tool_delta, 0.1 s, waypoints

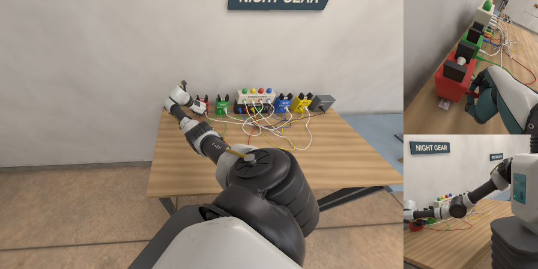R -7 591 686, -1 96 30, 100 1 0, 0, tips 16 36 106, 19 56 108, 6 45 63, -10 43 56, -22 42 51. Base. Head -51 49. Camera 627, 1 76 65, 100 -1 0

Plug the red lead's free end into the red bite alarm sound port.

R507500501501501500500t505522485i505478483m500499502r500499500l501499501 B500500500 E501500
